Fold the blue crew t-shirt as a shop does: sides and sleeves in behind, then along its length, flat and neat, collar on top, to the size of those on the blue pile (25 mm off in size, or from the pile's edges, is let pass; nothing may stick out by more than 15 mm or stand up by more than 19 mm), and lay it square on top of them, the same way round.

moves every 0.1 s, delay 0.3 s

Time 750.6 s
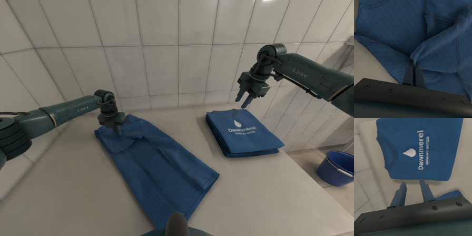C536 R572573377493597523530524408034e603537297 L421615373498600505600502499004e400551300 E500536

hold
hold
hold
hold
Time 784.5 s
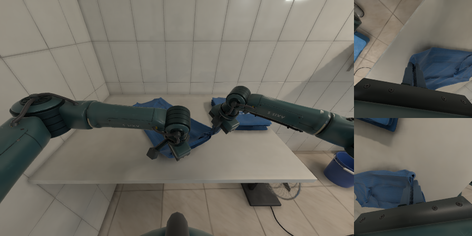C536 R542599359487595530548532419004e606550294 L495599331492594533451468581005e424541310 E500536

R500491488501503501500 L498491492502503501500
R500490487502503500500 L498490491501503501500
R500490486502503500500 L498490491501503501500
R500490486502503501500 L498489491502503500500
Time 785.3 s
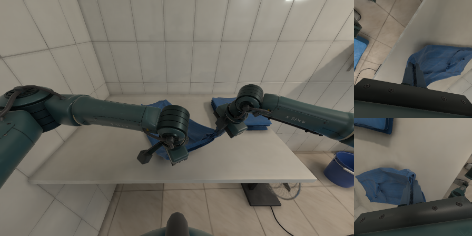C536 R542591348487592536541538417004e612548289 L493590323494592539459462583005e422536309 E500536

R499489486501503500500 L497488491501503500500
R499489487501503500500 L498489491501503500500
R500488488501503500500 L498489491501503500500
R500489488 L498489492501502500500
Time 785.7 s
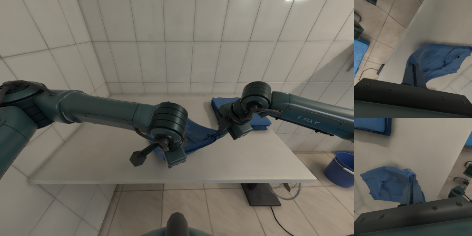C536 R542586342489592538538539416004e614545287 L492586319495591541462461584005e421534309 E500536

R499489488500502500500 L498489493501502500500
R499490490500502500500 L498490493500502500505
R499491491501502500500 L498491493500502500500
R499492491501502500500 L498491494500502500500
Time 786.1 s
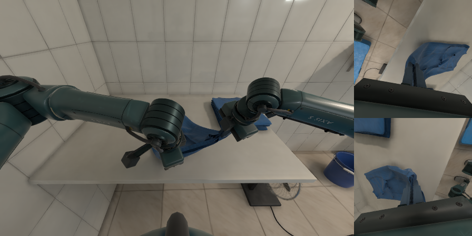C536 R541581336491591539535540415004e614543286 L491581316497591542465459584005e419531308 E500536

R499492492500502500500 L498492495500502500500
R499493494 L499494496
R499496497 L499496497
R500499499 L500499499
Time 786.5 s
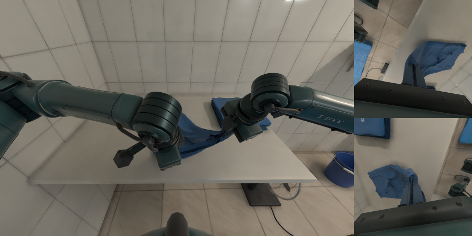C536 R541577332492591540532541415004e615541286 L490577313498591542467460585005e418529307 E500536

hold
hold
hold
hold
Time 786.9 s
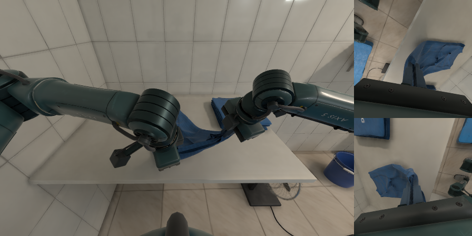C536 R541576332492591540532541414004e615541286 L490576312498591542468459585005e418528307 E500536

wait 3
R499497504 L499497504
R498494509 L498494508
R497493512500499499500 L498493510500499499500
R497493514 L497493512
R496492515499499500500 L497492514499499500500
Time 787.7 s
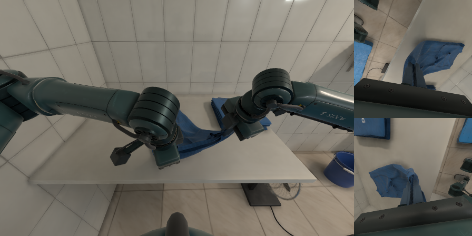C536 R540575333492591540532541414004e614541287 L489575314498591542468460586005e417528307 E500536

R495491517 L496491515499499500500
R495491518500499500500 L496491515499498500500
R494491519499498500500 L495491516
R494491520 L495491518499499500500
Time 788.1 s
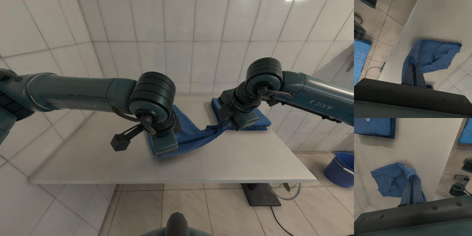C536 R539572340492592539534539414004e610539291 L488571320498591541466461585005e415527306 E500536

R494491520499499500500e487493510 L494492519499499500500
R493491521499499499500e485491511 L494492519499499500500
R493491521499499499500 L493492520498499500500
R493492521498499500500 L493492521498499499500
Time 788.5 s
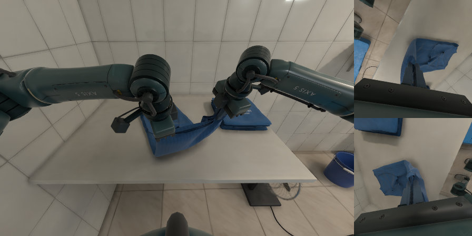C536 R536567349491593537536537414004e605537295 L486567327497592539464462585005e413527305 E500536

R493494522498500500500 L493493521498500499500
R492494522499500499500 L492494521
R492494521499500499500 L492494521499500500500
R492494521498500499500 L492495521498500500500
